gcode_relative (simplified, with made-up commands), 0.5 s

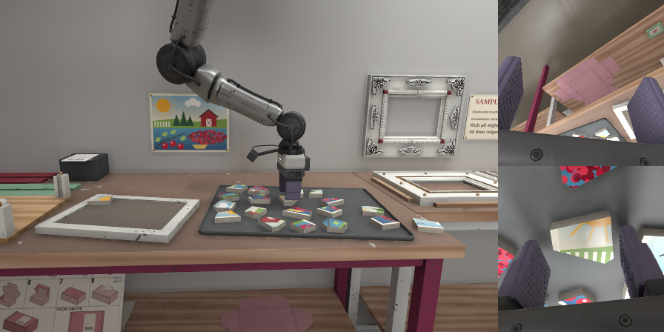R -146 -225 38, 0 0 -100, -61 -79 0, 63. L 525 -64 276, 0 0 -100, 0 -100 0, 94. Base. Camera 530 309 292, -68 -70 -21, -71 70 1

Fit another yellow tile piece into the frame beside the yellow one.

T1 G91 G1 X0.4 Y-0.1 Z-11.8
